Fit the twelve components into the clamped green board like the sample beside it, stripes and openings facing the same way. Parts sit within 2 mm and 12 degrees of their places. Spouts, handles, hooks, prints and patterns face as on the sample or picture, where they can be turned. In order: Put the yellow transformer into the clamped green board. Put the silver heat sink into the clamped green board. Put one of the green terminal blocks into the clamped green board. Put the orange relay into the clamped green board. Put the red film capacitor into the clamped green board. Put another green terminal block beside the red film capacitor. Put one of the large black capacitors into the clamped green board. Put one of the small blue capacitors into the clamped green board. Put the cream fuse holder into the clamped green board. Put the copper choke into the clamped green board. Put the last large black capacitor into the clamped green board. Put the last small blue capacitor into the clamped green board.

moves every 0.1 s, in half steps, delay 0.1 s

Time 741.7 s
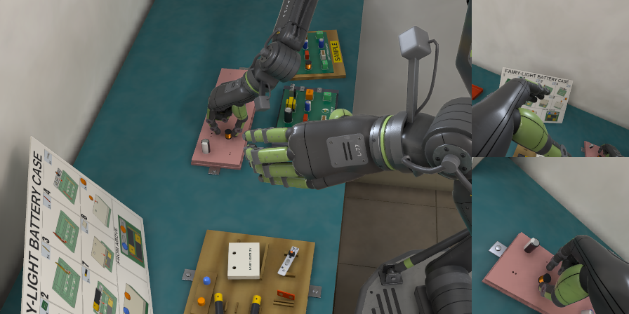C545 R481743520493600501402492518011t515529624i515565625m507543574r490540566l478539560e541664577 L512636404472555579594500534096t515512623i521394624m504394625r487393622l472396602e588674355

Rt502508499
hold
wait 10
Rt503507498
hold
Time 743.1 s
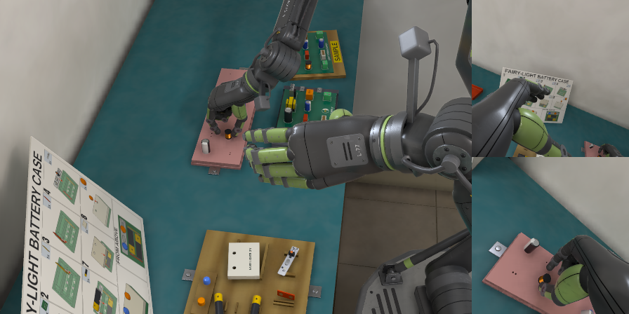C545 R481743520493600501402492518011t515529624i515565625m507543574r490540566l478539560e541664577 L512636404472555579594500534096t515512623i521394624m504394625r487393622l472396602e588674355

hold
hold
hold
hold
hold
Rt502507499
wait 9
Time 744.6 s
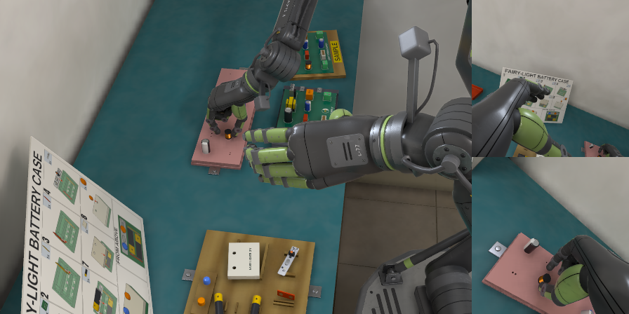C545 R481743520492600501402492518011t515529624i515565625m507543574r490540566l478539560e541664577 L512636404472555579594500534096t515512623i521394624m504394625r487393622l472396602e588674355

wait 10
Rt501506498
hold
hold
hold
hold
hold
hold
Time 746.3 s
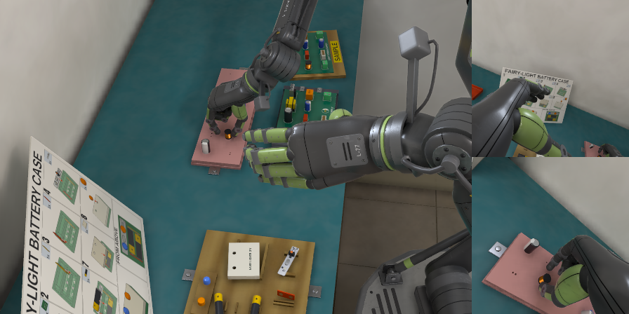C545 R481743520492600501402492518011t515529624i515565625m507543574r490540566l478539560e541664577 L512636404472555579594500534096t515512623i521394624m504394625r487393622l472396602e588674355

hold
Rt502506499
hold
hold
hold
Rt502506500
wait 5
Rt502506498
hold
hold
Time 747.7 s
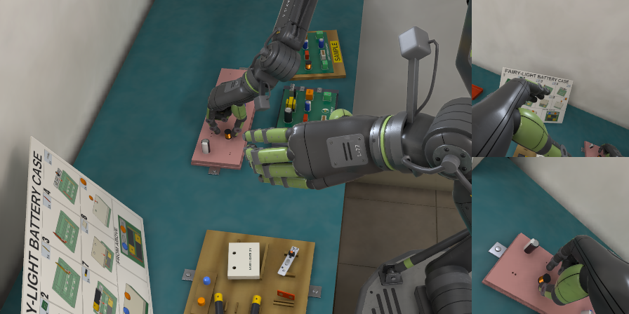C545 R481743520492600501402492518011t515529625i515565625m507543574r490540566l478539560e541664577 L512636404472555579594500534096t515512623i521394624m504394625r487393622l472396602e588674355

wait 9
Rt502505499
hold
hold
hold
hold
hold
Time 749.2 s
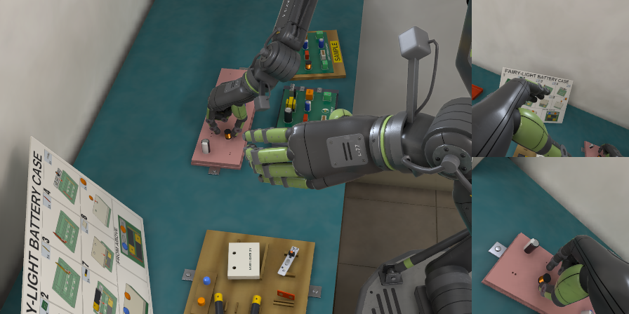C545 R481743520492600501402492518011t515529624i515565625m507543574r490540566l478539560e541664577 L512636404472555579594500534096t515512623i521394624m504394625r487393622l472396602e588674355

hold
hold
hold
hold
hold
Rt502505500
hold
hold
Rt502505499
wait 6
Rt502505498
hold
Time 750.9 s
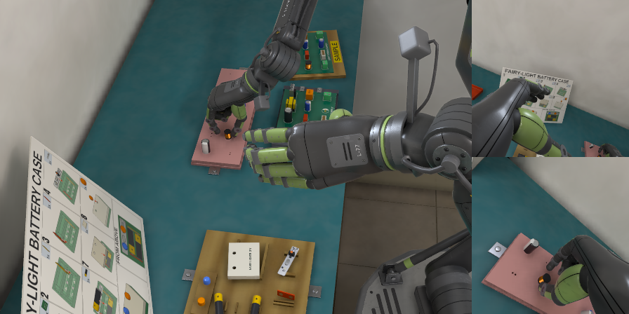C545 R481743520492600501402492518011t515529624i515565625m507543574r490540566l478539560e541664577 L512636404472555579594500534096t515512623i521394624m504394625r487393622l472396602e588674355

hold
hold
hold
hold
Rt502505500
hold
hold
hold
hold
Rt501504499
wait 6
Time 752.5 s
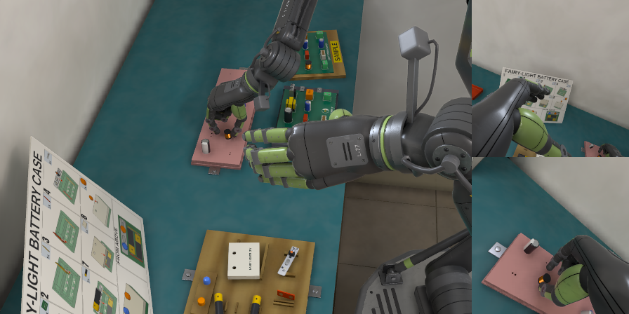C545 R481743520492600501402492518011t515528624i515565625m507543574r490540566l478539560e541664577 L512636404472555579594500534096t515512623i521394624m504394625r487393622l472396602e588674355

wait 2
R497500503497500495500
R495500505497502487500
R492500506498502485500e494490490
R493500504497500487500t501505499e492486490
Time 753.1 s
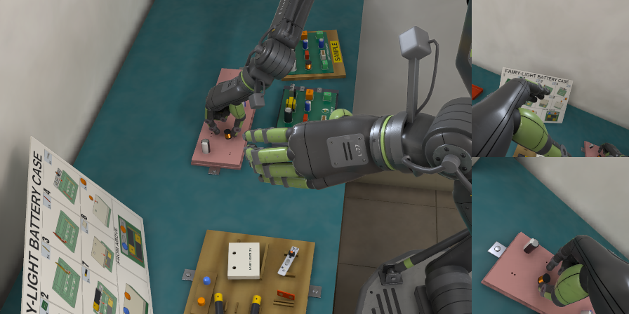C545 R480743520499600500402499519011t515528624i515565625m507543574r490540566l478539560e540663577 L512636404472555579594500534096t515512623i521394624m504394625r487393622l472396602e588674355

R495500505498500491500
hold
Rt501507498
Rt501508498
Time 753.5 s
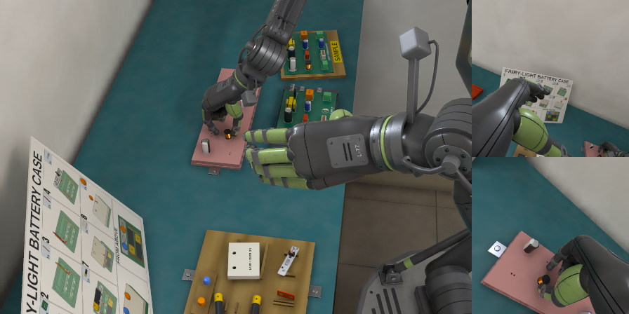C545 R480743520504600499402504519013t516526625i515565625m507543574r490540566l478539560e540661576 L512636404472555579594500534096t515512623i521394624m504394625r487393622l472396602e588674355

hold
Rt501509499
hold
Rt500509498
Rt500509498
Rt500510498
hold
hold
hold
Rt500510498
hold
Rt501511497
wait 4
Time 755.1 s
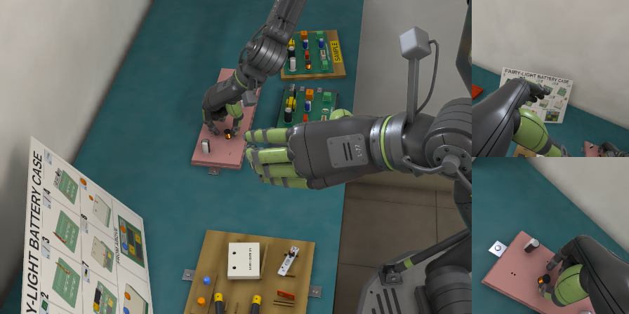C545 R480743520504600499402504519011t515528624i515565625m507543574r490540566l478539560e540661576 L512636404472555579594500534096t515512623i521394624m504394625r487393622l472396602e588674355

hold
R497498503t500511497
hold
hold
hold
hold
Rt501511498
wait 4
Rt502512497
hold
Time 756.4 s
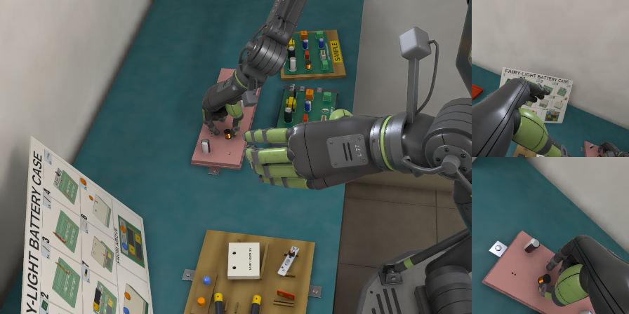C545 R480743520504600499402504519011t515528625i515565625m507543574r490540566l478539560e540661576 L512636404472555579594500534096t515512623i521394624m504394625r487393622l472396602e588674355

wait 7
R495500505499500498500
R492500506498500493500
R490500506499500489500
R490500506498500491500
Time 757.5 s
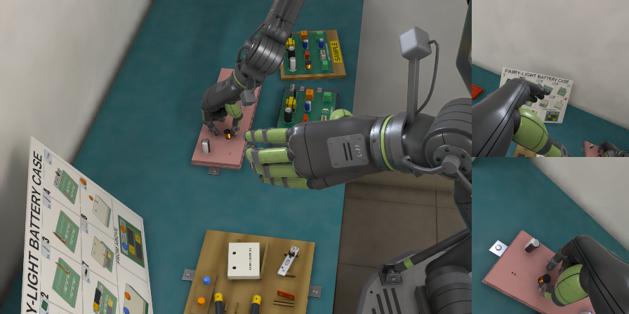C545 R480743520507600498402507518011t515528625i515565625m507543574r490540566l478539560e540661576 L512636404472555579594500534096t515512623i521394624m504394625r487393622l472396602e588674355

R493498504499500496500
R495498505t502513496
hold
Rt502514496
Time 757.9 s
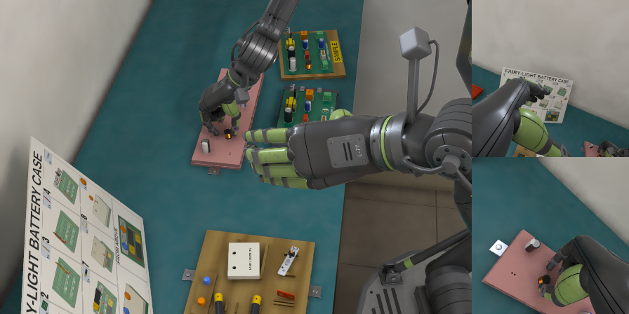C545 R480744520512599497402512518012t515527624i515565625m507543574r490540566l478539560e539661575 L512636404472555579594500534096t515512623i521394624m504394625r487393622l472396602e588674355

R495498505
hold
Rt502515496
hold
hold
Rt502516496
hold
hold
Rt502517496
hold
hold
Ri500499500
Rt502517496
hold
Rt501518495
Ri499500500
hold
Ri500501500
hold
Rt502518495
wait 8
Rt503518495
hold
hold
hold
Ri499500500
hold
hold
hold
hold
hold
hold
hold
R492496506
R492496506500502500500
hold
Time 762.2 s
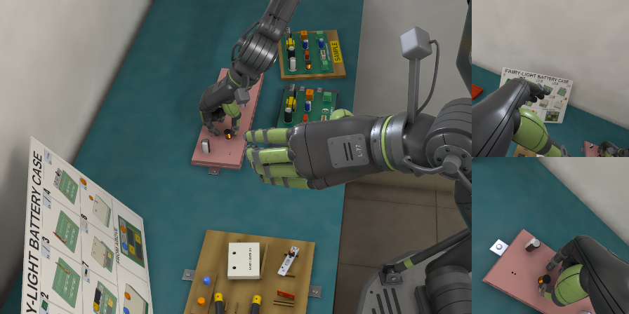C545 R480743520512599497402512518011t515528625i515565625m507543574r490540566l478539560e539661575 L512636404472555579594500534096t515512623i521394624m504394625r487393622l472396602e588674355

hold
Rt502519494
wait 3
Ri500500501
Ri500500501
R490496506i500501500
Ri500501499
hold
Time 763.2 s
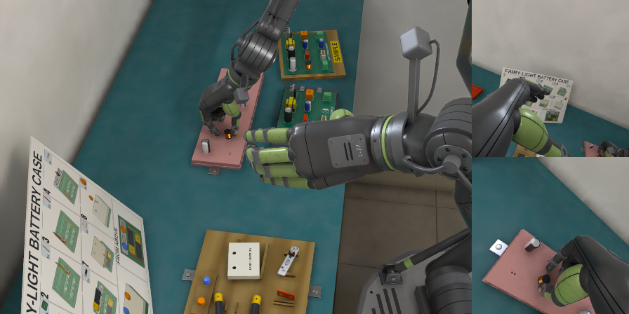C545 R480743520512599497403513518011t515528625i515564626m507543574r490540566l478539560e539661575 L512636404472555579594500534096t515512623i521394624m504394625r487393622l472396602e588674355

hold
hold
hold
hold
hold
hold
hold
Rt501520494
hold
hold
hold
hold
Rt502520494
hold
hold
hold
hold
hold
hold
hold
hold
Rt502521494
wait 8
R490494506
R490494506499500504500
hold
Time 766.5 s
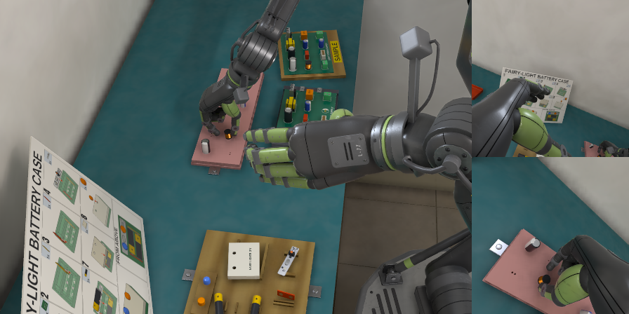C545 R480743520513599497403513518011t515528625i515565625m507543574r490540566l478539560e539661575 L512636404472555579594500534096t515512623i521394624m504394625r487393622l472396602e587674355

R492494506
hold
hold
hold
hold
Rt502520494
hold
hold
hold
hold
hold
Rt502519494
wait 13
Rt502518494
hold
hold
R491494504
hold
hold
hold
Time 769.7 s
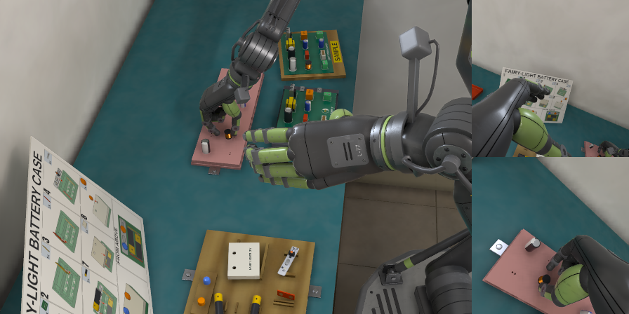C545 R480743520512599497402512518011t515528625i515565625m507543574r490540566l478539560e539661575 L512636404472555579594500534096t515512623i521394624m504394625r487393622l472396602e587674355

hold
hold
hold
hold
hold
hold
hold
hold
Rt502519495
hold
hold
hold
hold
hold
hold
hold
hold
Rt502519494
hold
hold
hold
hold
hold
Rt502519494
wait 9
R497496503499500496500t503518494i500501500
R501500502497500487500
R500500502497500481500t502516495
R500502502495500478500t502514496i500501501
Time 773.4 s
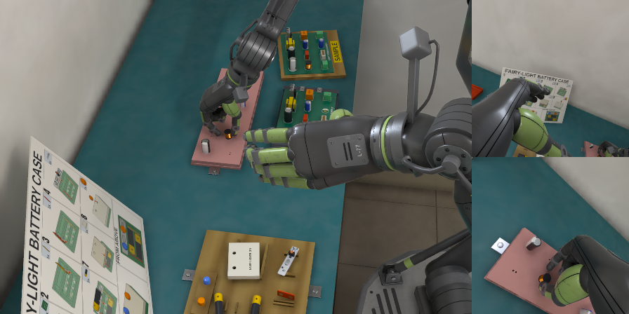C545 R481743520516599496403517518009t515530624i515566625m507543574r490540566l478539560e539661575 L512636404472555579594500534096t515512623i521394624m504394625r487393622l472396602e588674355

R501504502495500478500
R502504500495500478500t502513496
R504506501496500483500t502512496
R504506501499500489500t502510497i499504502
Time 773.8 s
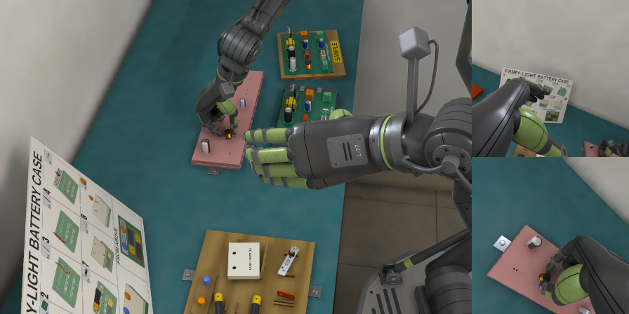C545 R481743520530595493406531517007t515531624i516563625m507543574r490540566l478539560e538662573 L512636404472555579594500534096t515512623i521394624m504394625r487393622l472396602e587674355

R504506501500500494500t502509497i499505501
Rt502508498i499507502
Rt502507498
Rt502506498i499508502
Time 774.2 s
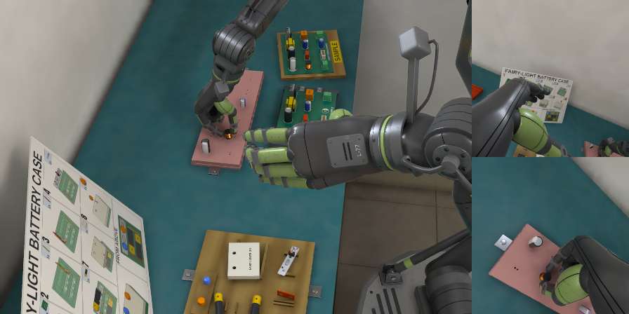C545 R481743520534594492408535517006t515532624i515563625m507543574r490540566l478539560e538662572 L512636404472555579594500534096t515512623i521394624m504394625r487393622l472396602e588674355

Rt502505499i499509502
Rt502504499i499510502
Rt502503499
Rt502502499i499511501
Rt502501499
Rt501500500i498512502
Rt501500500i498513502
Rt501499500
Rt500499500i498514502
Rt499497501i498514502
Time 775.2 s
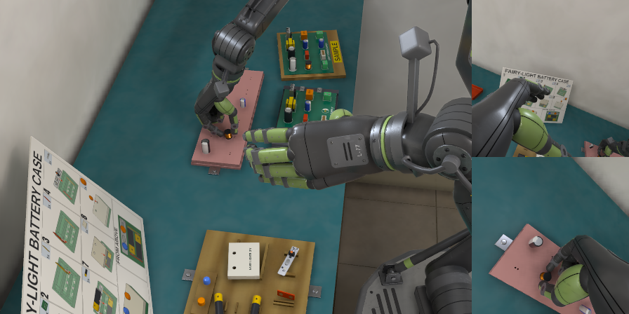C545 R481743520534594492408535517008t516530624i515563625m507543574r490540566l478539560e538662572 L512636404472555579594500534096t515512623i521394624m504394625r487393622l472396602e588674355

Ri498515502
hold
Ri498516502
hold
Ri498517502
